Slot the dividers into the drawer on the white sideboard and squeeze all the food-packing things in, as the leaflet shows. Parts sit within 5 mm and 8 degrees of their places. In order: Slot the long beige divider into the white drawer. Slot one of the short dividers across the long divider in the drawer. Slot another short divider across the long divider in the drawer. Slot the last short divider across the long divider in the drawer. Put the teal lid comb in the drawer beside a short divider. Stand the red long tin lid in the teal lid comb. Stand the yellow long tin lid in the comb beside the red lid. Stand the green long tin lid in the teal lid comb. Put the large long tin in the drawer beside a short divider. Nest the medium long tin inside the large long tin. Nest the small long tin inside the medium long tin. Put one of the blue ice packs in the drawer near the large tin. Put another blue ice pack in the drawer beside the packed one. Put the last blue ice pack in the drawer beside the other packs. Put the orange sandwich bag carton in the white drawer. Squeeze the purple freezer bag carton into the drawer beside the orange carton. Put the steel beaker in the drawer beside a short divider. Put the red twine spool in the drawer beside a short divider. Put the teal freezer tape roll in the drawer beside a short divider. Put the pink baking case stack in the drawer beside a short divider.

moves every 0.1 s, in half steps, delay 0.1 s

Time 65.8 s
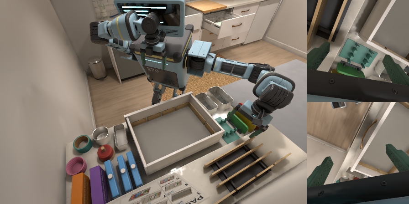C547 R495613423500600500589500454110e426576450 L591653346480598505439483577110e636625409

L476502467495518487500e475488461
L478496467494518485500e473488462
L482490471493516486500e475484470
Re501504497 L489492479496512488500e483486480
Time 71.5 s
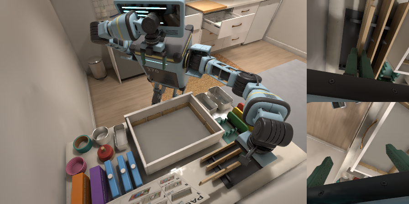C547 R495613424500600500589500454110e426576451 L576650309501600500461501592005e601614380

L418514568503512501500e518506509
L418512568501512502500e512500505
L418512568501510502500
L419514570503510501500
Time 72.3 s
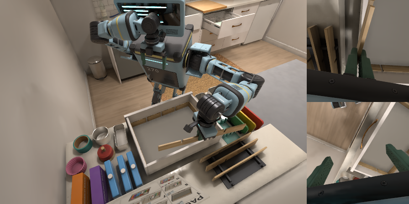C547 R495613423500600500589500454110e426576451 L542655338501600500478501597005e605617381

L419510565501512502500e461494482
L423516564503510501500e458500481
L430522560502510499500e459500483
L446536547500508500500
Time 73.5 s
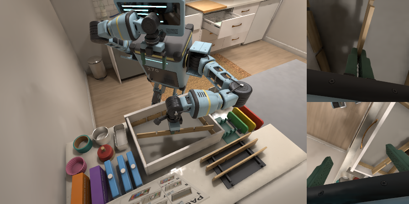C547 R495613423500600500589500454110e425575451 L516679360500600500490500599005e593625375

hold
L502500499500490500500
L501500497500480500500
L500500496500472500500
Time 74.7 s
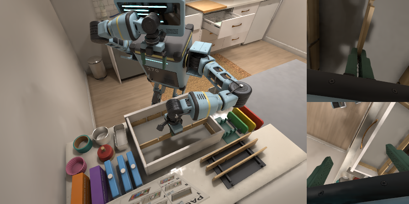C547 R495613424500600500589500454110e425576451 L516683359501600501461500592005e593626375

L497544499
L497546499
L497542499
L497530499
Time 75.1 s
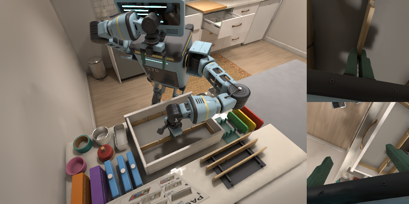C547 R495613424500600500589500454110e425576451 L516691359500600500462500592005e593629375

hold
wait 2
L500514500
L500518500
hold
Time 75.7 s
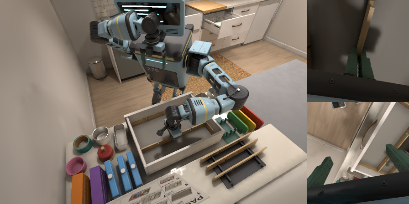C547 R495613424500600500589500454110e425576451 L516693359501600500461500592005e592630375

hold
hold
L500514500
L500510500501502502517
L500508500
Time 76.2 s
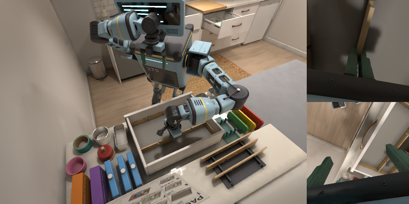C547 R495613424500600500589500454110e425576451 L516693359501600500461500592005e592631375

hold
hold
L498492501
L500466500
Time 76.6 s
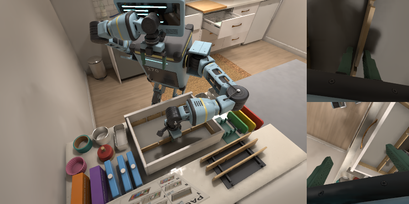C547 R495612424500600500589500454110e425576451 L516694359500600501462500593022e592631375

L504438498500500500506e507468501
L520418491e522460507
L543414482e534466514
L567428469500498500500e553474524
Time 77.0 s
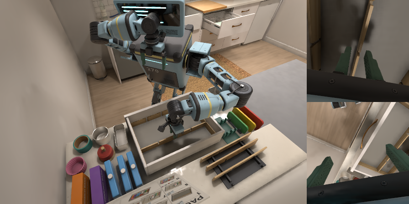C547 R495612424500600500589500454110e426576451 L520678357500600500462500593028e596624376

L588450460e561486529
L595460457e562492533
L596464458500498500500e559492534
L596462456
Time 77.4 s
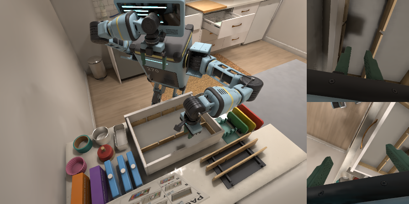C547 R495613423500600500589500454110e425576451 L537669349500600500461500592028e606622381

L595462457
L597464457
L596464458500498500500
L593464458
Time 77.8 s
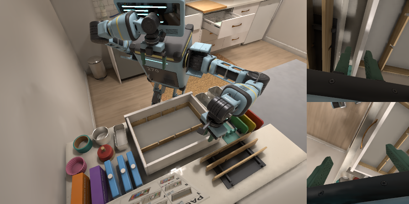C547 R495613423500600500589500454110e425576451 L558661340500600500460500592028e616621388

L589466459499498498500
L572484469499498498500
L547502477
L525508487
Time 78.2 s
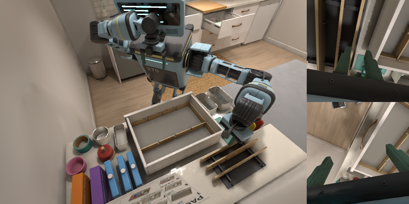C547 R495613424500600500589500454110e425576451 L575656332500600500459500591028e620621392

hold
hold
hold
hold
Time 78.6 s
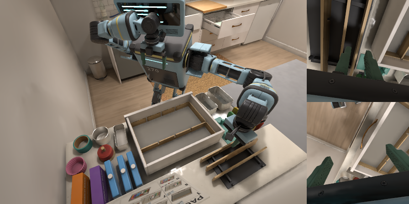C547 R495613423500600500589500454110e425576451 L577656331501600500459500591028e621621392

L498520501
L498538501e507504505
L500548500e509506509
L500548500
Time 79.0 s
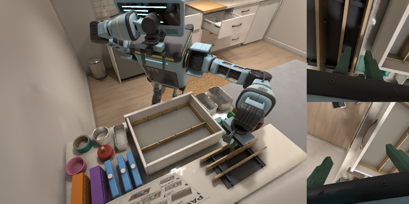C547 R495613423500600500589500454110e425576451 L577663331501600500459500591028e622622393

L500544500
L500536500
L500522500
hold
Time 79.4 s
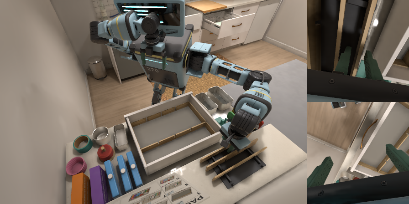C547 R495613423500600500589500454110e426576451 L577671331501600500459500591028e623624393

hold
L500498500500500500472
hold
hold
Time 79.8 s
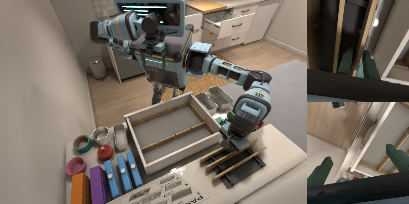C547 R495613423500600500589500454110e426576451 L577671331501600500459500591014e623624393

hold
L500496500
L498470501
L492444502500498500500
